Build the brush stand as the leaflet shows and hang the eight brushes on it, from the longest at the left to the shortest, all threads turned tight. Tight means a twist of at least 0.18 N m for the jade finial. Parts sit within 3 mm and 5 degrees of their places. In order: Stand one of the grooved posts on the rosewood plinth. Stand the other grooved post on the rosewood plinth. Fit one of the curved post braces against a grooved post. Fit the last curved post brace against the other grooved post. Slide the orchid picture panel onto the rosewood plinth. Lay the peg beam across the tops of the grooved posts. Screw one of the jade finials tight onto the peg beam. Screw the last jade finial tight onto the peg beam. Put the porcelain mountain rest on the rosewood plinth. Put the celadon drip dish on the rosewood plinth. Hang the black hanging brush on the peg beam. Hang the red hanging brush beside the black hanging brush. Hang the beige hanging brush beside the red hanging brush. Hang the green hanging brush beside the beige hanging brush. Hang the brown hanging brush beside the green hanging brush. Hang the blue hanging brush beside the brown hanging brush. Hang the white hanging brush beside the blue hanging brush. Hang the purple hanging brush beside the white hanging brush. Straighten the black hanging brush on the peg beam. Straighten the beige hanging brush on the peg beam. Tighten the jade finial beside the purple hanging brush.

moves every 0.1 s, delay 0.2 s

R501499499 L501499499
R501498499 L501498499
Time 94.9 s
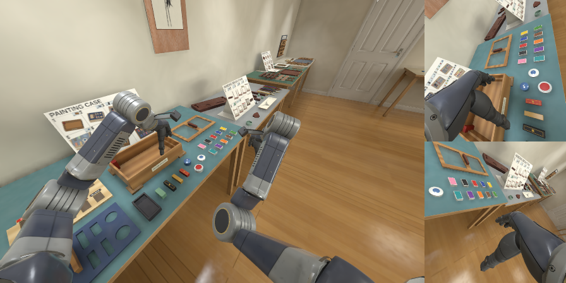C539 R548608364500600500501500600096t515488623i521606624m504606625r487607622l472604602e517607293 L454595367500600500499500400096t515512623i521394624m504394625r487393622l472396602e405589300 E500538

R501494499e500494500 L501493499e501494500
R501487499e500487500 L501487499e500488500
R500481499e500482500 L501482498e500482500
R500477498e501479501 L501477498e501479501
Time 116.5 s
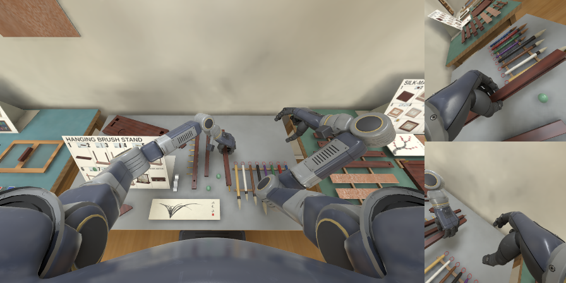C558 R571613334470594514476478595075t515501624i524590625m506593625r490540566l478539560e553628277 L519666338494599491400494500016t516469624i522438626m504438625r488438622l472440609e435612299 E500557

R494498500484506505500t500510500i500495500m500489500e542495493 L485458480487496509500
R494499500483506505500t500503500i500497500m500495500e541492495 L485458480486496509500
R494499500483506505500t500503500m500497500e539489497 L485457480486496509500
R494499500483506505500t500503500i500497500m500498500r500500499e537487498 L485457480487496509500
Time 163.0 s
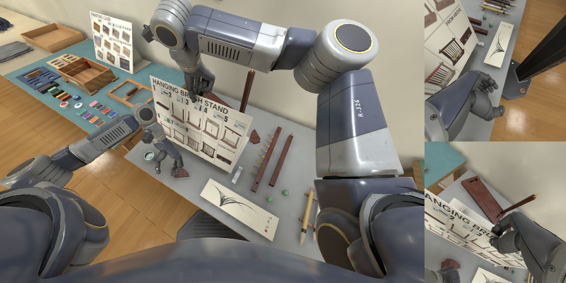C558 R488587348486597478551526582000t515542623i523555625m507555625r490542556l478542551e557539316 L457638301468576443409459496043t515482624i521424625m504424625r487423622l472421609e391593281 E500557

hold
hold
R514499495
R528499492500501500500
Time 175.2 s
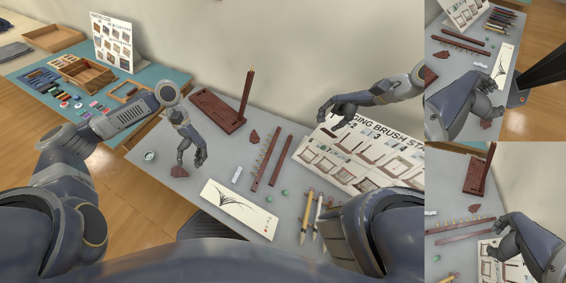C558 R603603330495597476469521593036t515522624i523572625m506572625r490540566l478539559e625580250 L482617301468576443409459496043t515482624i521424625m504424625r487423622l472421609e404586302 E500557

R486543498507483501500e487530492
R489544498506483501500e486528493
R492546498506483501500e486526493
R494547498507483500500e486524494
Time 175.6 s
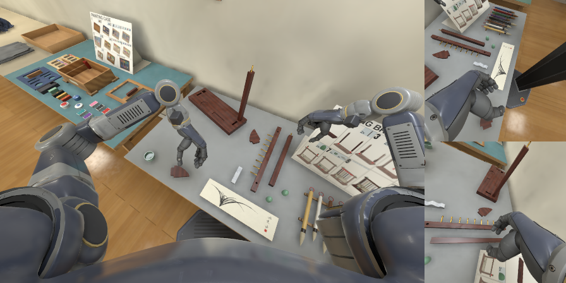C558 R596624330499599486443511581036t515522624i523572625m506572625r490540566l478539559e619597245 L482617301468576443409459496043t515482624i521424625m504424625r487423622l472421609e404586302 E500557

R496545498507483500500e486521496
R496543498506484501500e487518499
R496538499505487501500e489514500
R497530499504489500500
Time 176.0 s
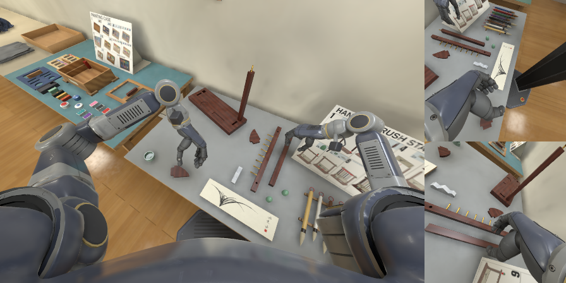C558 R593645330500600495424503565036t515522624i523572625m506572625r490540566l478539559e613606243 L482617301468576443409459496043t515482624i521424625m504424625r487423622l472421609e404586302 E500557

R498517498503493500500
R499506499
R499500499
hold
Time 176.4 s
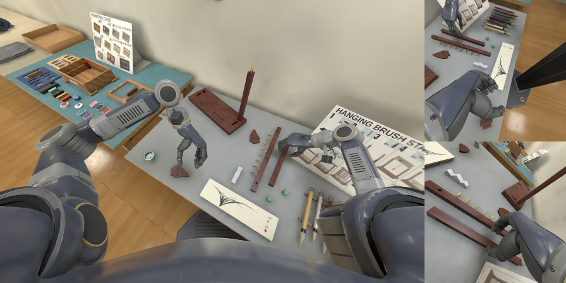C558 R592656330500600500416500554036t515522624i523572625m506572625r490540566l478539559e610609243 L482617301468576443409459496043t515482624i521424625m504424625r487423622l472421609e404586302 E500557

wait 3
R499498499
hold
R499499500
hold
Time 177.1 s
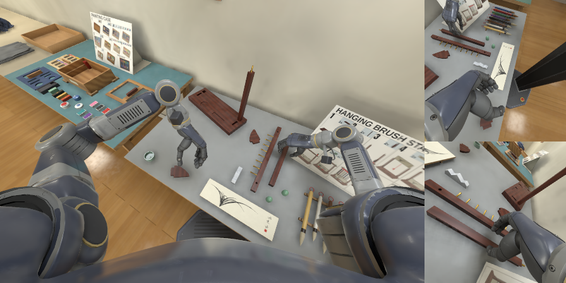C558 R592656330500600500416500554036t515522624i523572625m506572625r490540566l478539559e610609243 L482617301468576443409459496043t515482624i521424625m504424625r487423622l472421609e404586302 E500557

R499499499
R499502499
R500508499500500499500
R500514499t500501500i500501500m500499500l501500500
R500518500t500506499i500498500m500497499r500500499l501500499
